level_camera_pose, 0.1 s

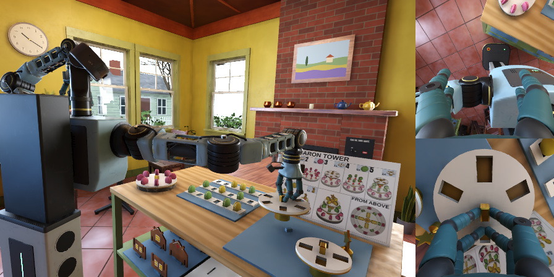R 307 319 767, 0 100 0, -19 0 98, 8, tips 19 -12 130, 19 13 131, -19 6 128, -19 -6 128. L -564 -2 948, 0 100 0, 94 0 -35, 112, tips 19 66 131, 19 -66 131, -19 -66 131, -19 66 131. Base. Camera 451, 0 14 99, 100 -3 0
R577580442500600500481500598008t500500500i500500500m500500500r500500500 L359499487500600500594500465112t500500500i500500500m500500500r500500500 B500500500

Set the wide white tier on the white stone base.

R561576454499600500463500593000t500510496i500484493m500492496r500507497
